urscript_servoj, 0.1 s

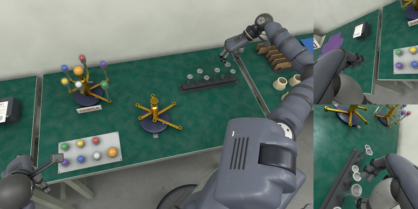R joints 101 88 -97 74 125 -83 -75, 435 -551 178, 0 0 -100, 50 86 0, 37, tips 15 21 124, 23 73 126, 6 73 125, -10 40 66, -21 39 60. L joints 61 73 -25 115 76 -97 31, 474 381 311, 0 0 -100, -100 0 0, 96, tips 15 12 123, 21 -106 124, 4 -106 125, -13 -107 122, -28 -104 102. Torso joints 649. Base. Camera 98 242 1008, 39 -36 -85, -67 -74 1
servoj([1.7583, 1.5423, -1.6912, 1.2980, 2.1797, -1.4531, -1.3069]) # right
rq_move(156) # right
set_thumb([0.015, 0.021, 0.124]) # right
set_index([0.023, 0.073, 0.126]) # right
set_middle([0.006, 0.073, 0.125]) # right
set_ring([-0.010, 0.040, 0.066]) # right
set_little([-0.021, 0.039, 0.060]) # right
servoj([1.0690, 1.2756, -0.4303, 2.0043, 1.3303, -1.6912, 0.5422]) # left
rq_move(0) # left
set_thumb([0.015, 0.012, 0.123]) # left
set_index([0.021, -0.106, 0.124]) # left
set_middle([0.004, -0.106, 0.125]) # left
set_ring([-0.013, -0.107, 0.122]) # left
set_little([-0.028, -0.104, 0.102]) # left
set_torso([0.649])
set_base([0.000, 0.000, 0.0000])

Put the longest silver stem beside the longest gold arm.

servoj([1.7503, 1.5424, -1.6951, 1.3005, 2.1804, -1.4421, -1.3115]) # right
rq_move(157) # right
set_thumb([0.015, 0.020, 0.124]) # right
set_index([0.023, 0.072, 0.126]) # right
set_middle([0.006, 0.072, 0.125]) # right
servoj([1.0702, 1.2743, -0.4309, 2.0040, 1.3297, -1.6924, 0.5423]) # left
set_base([0.000, 0.000, -0.0002])
